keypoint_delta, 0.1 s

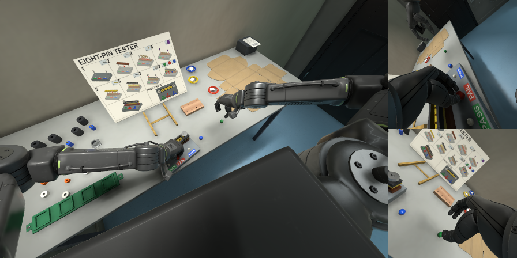R 125 497 380, 0 100 0, -57 0 82, 33, tips 12 16 104, 20 62 105, 6 62 105, -8 34 55, -18 33 50. L -71 577 211, -3 100 3, -66 0 -75, 7, tips 13 -30 105, 20 -49 106, 5 -49 106, -9 -34 55, -18 -33 50. Base. Camera 1435, 0 86 51, 100 0 0

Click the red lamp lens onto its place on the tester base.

R500500500t500500500i500500500r500500500l500500499 L500501500505500505496500495t501494498i499504499m501504498r500500500l500500500
